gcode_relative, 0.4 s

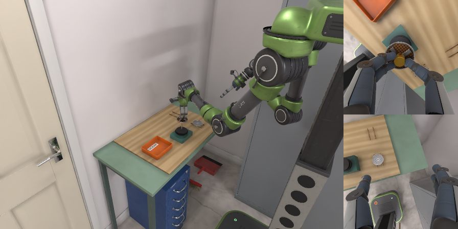R 443 -342 1134, 50 -17 -85, -20 -98 8, 126, tips 0 -75 146, 12 74 147, -12 74 147. L 609 -48 1029, 0 0 -100, 71 -70 -1, 19, tips 0 18 145, 12 -18 147, -12 -18 146. Base. Camera -57 962 1795, 50 -68 -53, -80 -60 2

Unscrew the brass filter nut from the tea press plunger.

T1 G91 G1 X0.3 Y0.3 Z0.0
T2 G91 G1 X-1.3 Y0.1 Z-0.4 A0.0 B0.2 C-47.5 S23.4
T2 M100 (thumb) 0.0 2.6 0.2
T2 M100 (index) 0.0 -1.4 0.1
T2 M100 (middle) 0.0 -2.3 0.1
